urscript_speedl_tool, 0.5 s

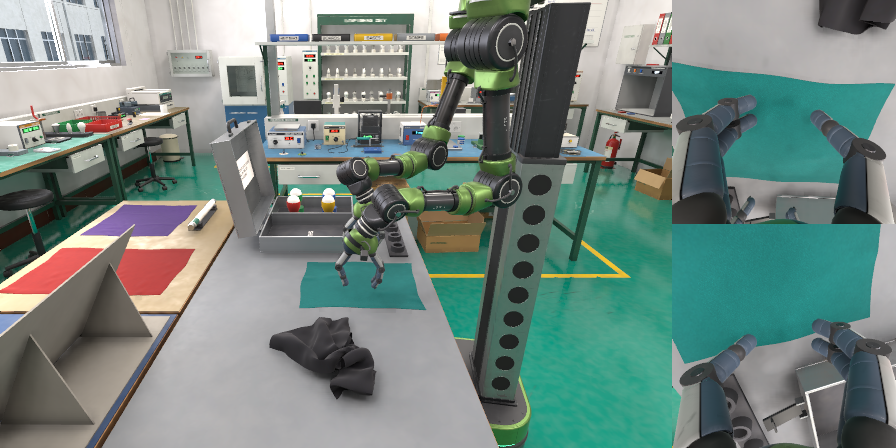R 76 554 1150, -18 98 -11, -98 -16 14, 61, tips 0 -40 145, 12 38 147, -12 38 146. L 62 566 951, 0 100 0, -100 0 3, 60, tips 0 39 146, 12 -38 147, -12 -38 147. Base. Camera 634, 0 39 92, 100 1 0

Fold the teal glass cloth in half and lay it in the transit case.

speedl(in_tool([-0.023, -0.021, 0.107, 0.32, -0.24, -0.19]), a=5) # right
rq_move(130) # right
set_thumb([0.000, 0.000, 0.000]) # right
set_index([0.000, 0.000, 0.000]) # right
set_middle([0.000, 0.000, 0.000]) # right
speedl(in_tool([-0.001, 0.003, 0.068, 0.00, 0.00, 0.00]), a=5) # left
rq_move(134) # left
set_thumb([0.000, 0.000, 0.000]) # left
set_index([0.000, 0.000, 0.000]) # left
set_middle([0.000, 0.000, 0.000]) # left
set_base([0.000, 0.000, 0.000])
